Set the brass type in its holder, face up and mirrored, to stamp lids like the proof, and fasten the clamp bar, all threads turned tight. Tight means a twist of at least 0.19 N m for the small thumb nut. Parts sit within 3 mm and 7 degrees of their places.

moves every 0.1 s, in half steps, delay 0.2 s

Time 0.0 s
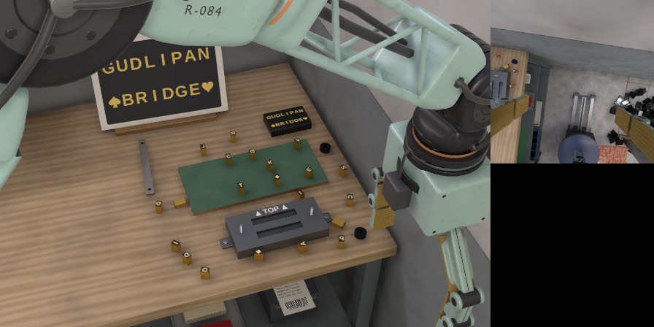C545 R559696390500600500531500405176e474549338

hold
B502500504
B508500513
B517500526
B525499540
B533498552
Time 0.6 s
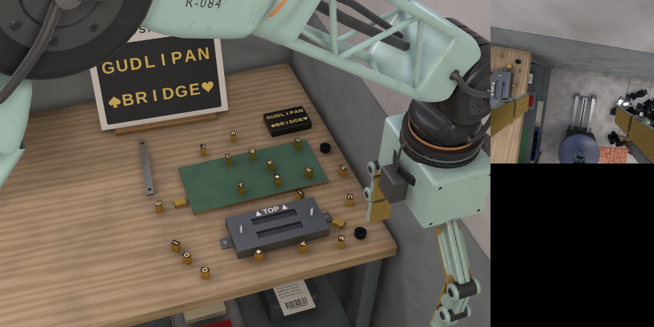C545 R558696395500600501533500406176e474549340

B539497561
B544495568
B546492573
B547489576
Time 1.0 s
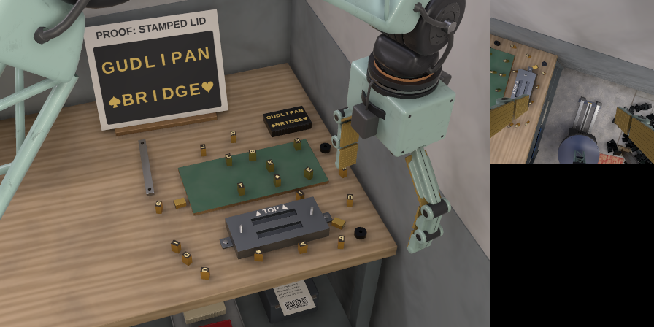C545 R551697428500600500548500412176e477549358

B547487576
B545485573
B540484568
B535483561
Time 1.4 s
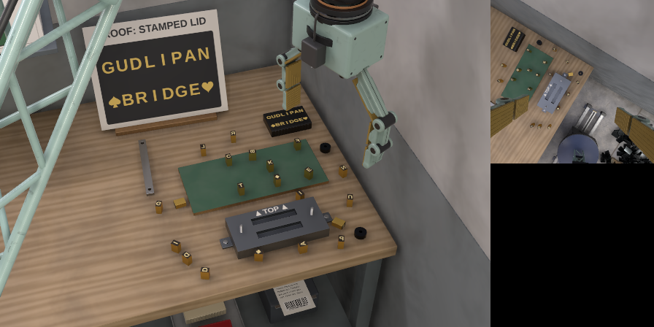C545 R535697467500600499566499425176e478549383

B529484552
B522487541
B514491529
B507495516
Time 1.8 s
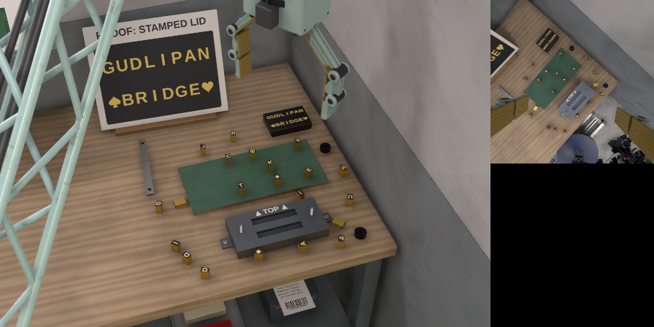C545 R518697491501600499578499438176e475549400

hold
hold
hold
hold
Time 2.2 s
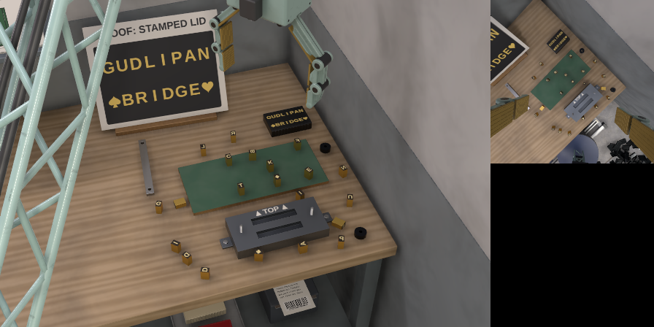C545 R513697496501600499581499441176e474549404

hold
R500502500
R500510500e500510500
R500522500e500524500
R500536500e500536500
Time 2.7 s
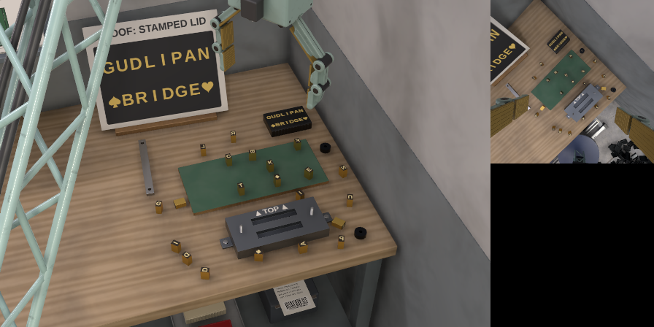C545 R513696496500600500581500441176e474549404

R500544500e499542503
R500552500e501546504
R500550500e499546503
R500548500e498544501
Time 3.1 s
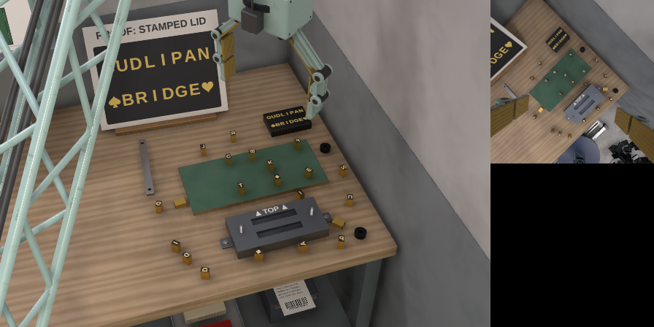C545 R513704496500600500581500441176e474556404

R500542500e500542500
R500540500e499540498
R500540500e499540498
R500540500e500542500
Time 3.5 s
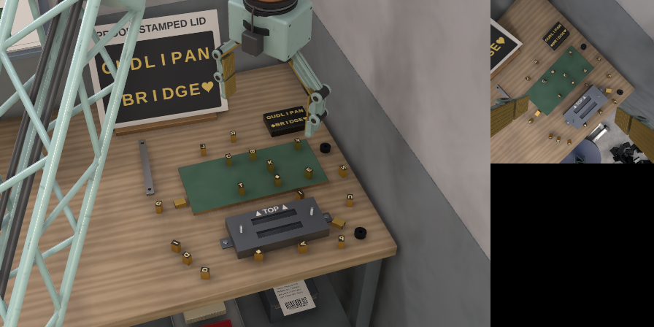C545 R513714496500600500581500441176e475566404

R500542500e500542500
R500544500e500542500
R500542500e500542500
R500540500e499542498
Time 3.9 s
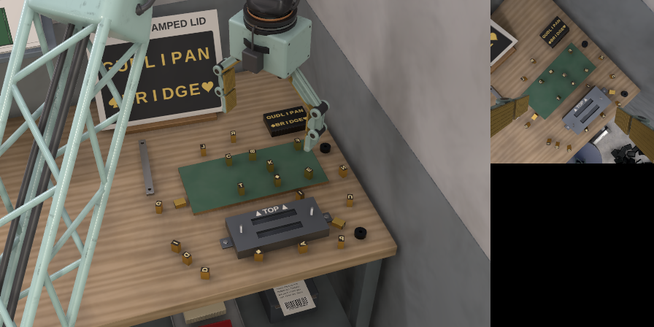C545 R513723496500600500581500441176e475575404

R500540500e499542498
R500542500e500542500
R500542500e498542501
R500542500e500542500
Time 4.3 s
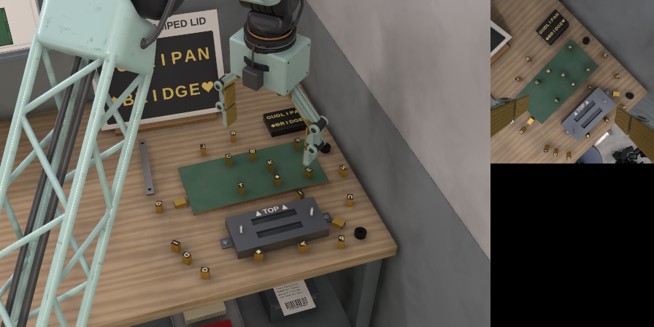C545 R513732496500600500581500441176e475584404

R500536500e499540498
R500526500e497534495
R500514500e498520497
R500504500
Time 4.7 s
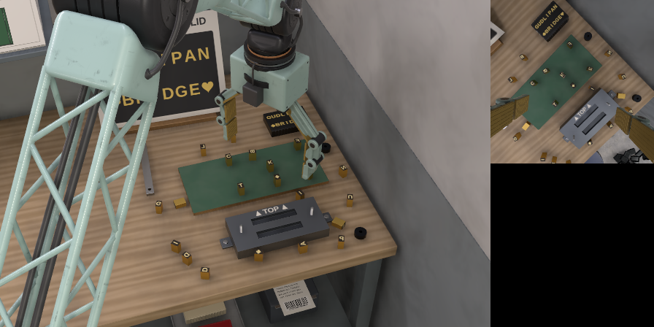C545 R513741496500600500581500441176e475593404

hold
hold
hold
hold
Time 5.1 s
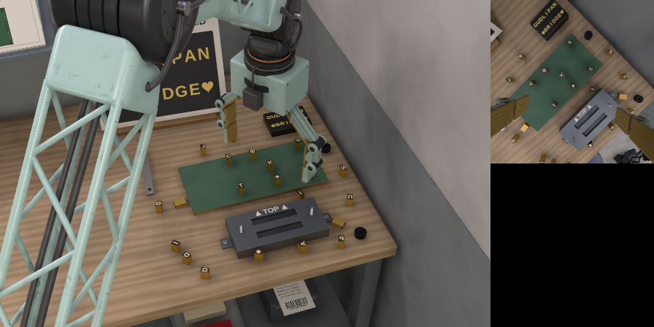C545 R513742496500600500581500441176e474595404

R504490502
R512482504501504497460
R539494514504514495460
R567518527506522491460
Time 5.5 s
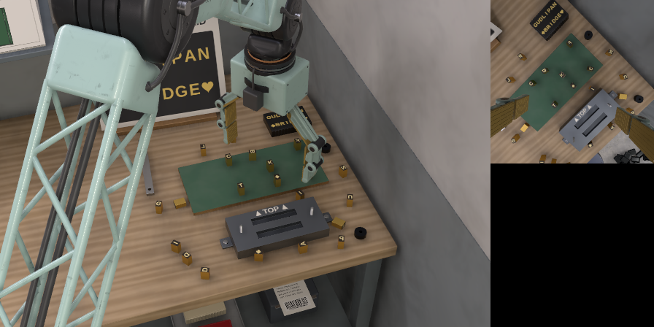C545 R513742496500600500581500441176e474595403

R587534535508526490460
R591534537509528489460
R593532536511530488460
R590534535511528488460
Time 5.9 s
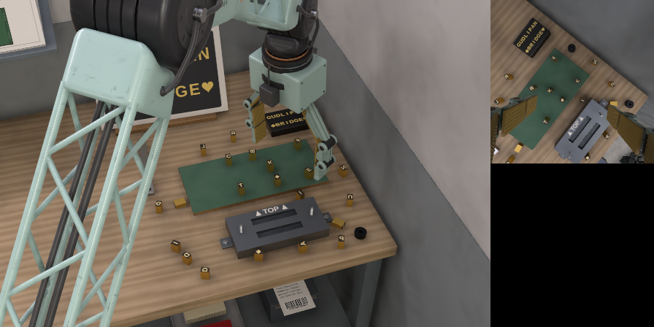C545 R526744501505600503572498430143e479599406

R578536532511524488460
R564538526510520490460
R540536516509512492460
R521528510505506494460
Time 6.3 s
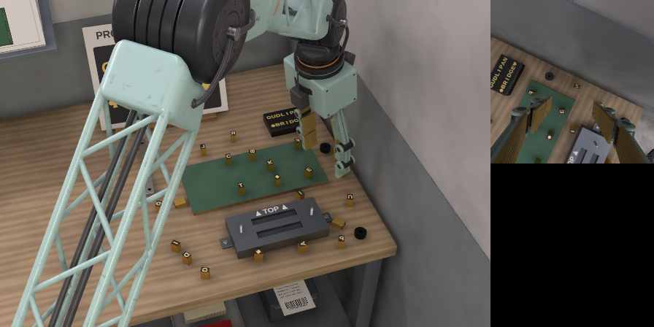C545 R544751508512599507555499417085e488608411

R505516504504502495470
hold
hold
hold
